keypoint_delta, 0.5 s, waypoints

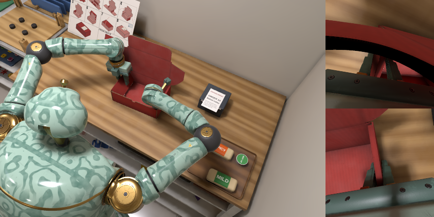R 53 974 687, 27 85 45, 92 -8 -39, 13. L -147 947 785, 13 99 -6, 91 -14 -39, 29. Base. Camera 1821, 4 83 55, 100 -5 0

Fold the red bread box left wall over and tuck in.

R499507500505498500497498504 L493533443474489623509470608 B500500500
